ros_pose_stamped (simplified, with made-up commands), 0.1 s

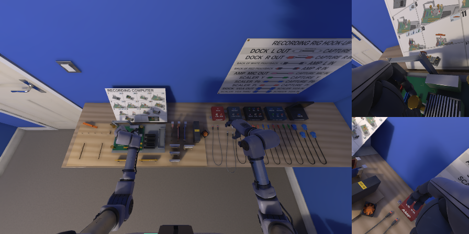R 432 -331 246, 0 0 -100, 96 26 0, 62, tips 15 8 124, 24 85 125, 5 85 125, -11 40 66, -27 38 59. L 463 359 84, -1 0 -100, -69 -72 1, 9, tips 15 -29 124, 22 -63 125, 5 -43 71, -11 -40 63, -27 -37 57. Base. Head 0 66. Camera 220 0 926, 41 0 -91, 0 -100 0
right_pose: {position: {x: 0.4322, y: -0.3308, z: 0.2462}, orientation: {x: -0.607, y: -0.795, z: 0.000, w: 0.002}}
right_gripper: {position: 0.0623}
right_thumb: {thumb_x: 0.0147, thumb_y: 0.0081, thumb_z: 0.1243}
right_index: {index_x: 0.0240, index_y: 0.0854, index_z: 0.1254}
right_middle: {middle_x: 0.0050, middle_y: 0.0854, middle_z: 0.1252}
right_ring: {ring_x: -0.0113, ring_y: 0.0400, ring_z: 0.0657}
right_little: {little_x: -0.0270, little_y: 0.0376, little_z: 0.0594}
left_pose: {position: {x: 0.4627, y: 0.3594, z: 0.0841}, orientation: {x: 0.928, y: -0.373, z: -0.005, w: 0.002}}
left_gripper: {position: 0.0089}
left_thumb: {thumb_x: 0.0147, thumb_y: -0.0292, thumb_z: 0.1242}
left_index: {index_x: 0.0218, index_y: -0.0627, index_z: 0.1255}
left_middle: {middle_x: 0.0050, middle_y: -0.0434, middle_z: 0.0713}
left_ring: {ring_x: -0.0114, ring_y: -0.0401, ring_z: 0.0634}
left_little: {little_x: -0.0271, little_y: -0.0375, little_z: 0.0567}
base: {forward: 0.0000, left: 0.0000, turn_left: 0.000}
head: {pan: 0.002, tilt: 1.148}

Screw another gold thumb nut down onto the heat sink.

right_pose: {position: {x: 0.4321, y: -0.3304, z: 0.2461}, orientation: {x: -0.607, y: -0.795, z: 0.000, w: 0.001}}
right_gripper: {position: 0.0619}
right_thumb: {thumb_x: 0.0148, thumb_y: 0.0083, thumb_z: 0.1243}
right_index: {index_x: 0.0242, index_y: 0.0854, index_z: 0.1254}
right_middle: {middle_x: 0.0050, middle_y: 0.0852, middle_z: 0.1252}
right_ring: {ring_x: -0.0113, ring_y: 0.0400, ring_z: 0.0658}
right_little: {little_x: -0.0271, little_y: 0.0377, little_z: 0.0593}
left_pose: {position: {x: 0.4629, y: 0.3614, z: 0.0841}, orientation: {x: 0.797, y: -0.604, z: -0.001, w: -0.001}}
left_gripper: {position: 0.0000}
left_thumb: {thumb_x: 0.0164, thumb_y: -0.0437, thumb_z: 0.1205}
left_index: {index_x: 0.0208, index_y: -0.0486, index_z: 0.1208}
left_middle: {middle_x: 0.0050, middle_y: -0.0434, middle_z: 0.0683}
left_ring: {ring_x: -0.0114, ring_y: -0.0401, ring_z: 0.0604}
left_little: {little_x: -0.0271, little_y: -0.0375, little_z: 0.0547}
base: {forward: 0.0000, left: 0.0001, turn_left: 0.000}
